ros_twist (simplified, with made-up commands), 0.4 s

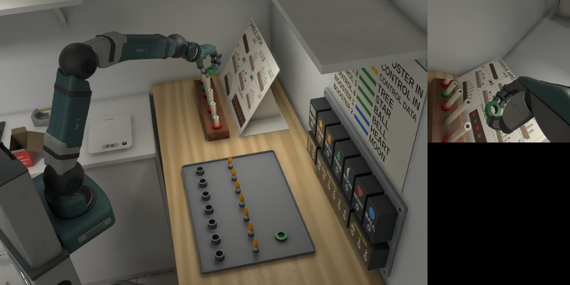R 705 68 230, 26 2 -97, 96 8 26, 27, tips 15 26 124, 24 69 125, 7 67 125. Base. Camera -260 -1078 1131, 49 59 -64, 73 -68 -7

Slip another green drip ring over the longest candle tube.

twist: {linear: {x: 0.052, y: 0.109, z: -0.020}, angular: {x: 0.00, y: -0.05, z: 0.17}}
gripper: {position: 0.013}
thumb: {thumb_x: 0.000, thumb_y: 0.000, thumb_z: 0.000}
index: {index_x: 0.000, index_y: 0.000, index_z: 0.000}
middle: {middle_x: 0.000, middle_y: 0.000, middle_z: 0.000}
cmd_vel: {linear: {x: 0.000, y: 0.000}, angular: {z: 0.000}}
